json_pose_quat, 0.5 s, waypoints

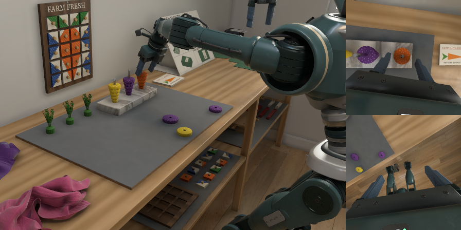R 396 -130 1143, 0 0 -100, 0 -100 0, 110. L 698 172 919, 42 6 -90, 15 -99 0, 66. Base. Camera -383 1031 1366, 66 -63 -42, -67 -74 6
{"right": {"position": [0.396, -0.130, 1.143], "rotation": [0.000, -1.000, 0.000, 0.000], "gripper": 0.110}, "left": {"position": [0.698, 0.172, 0.919], "rotation": [0.015, -0.973, -0.076, -0.218], "gripper": 0.066}, "base": [0.000, 0.000, 0.000]}

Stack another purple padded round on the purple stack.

{"left": {"position": [0.531, 0.088, 0.897], "rotation": [0.015, -0.974, -0.076, -0.214]}}
